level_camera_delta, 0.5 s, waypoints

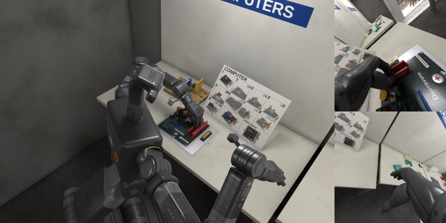R 314 776 471, 0 100 0, 93 0 37, 96, tips 15 -12 123, 21 106 124, 4 106 125, -13 107 122, -28 104 102. L 164 1062 1005, 12 99 -9, -73 15 67, 0, tips 15 -40 123, 23 -54 125, 7 -54 125, -10 -43 56, -22 -42 51. Base. Camera 1110, 0 69 72, 100 -1 0

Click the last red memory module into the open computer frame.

R502500501500500500500 L500506500501500503500t505464480i496519491m498518490r500501500l501500500 B500500500
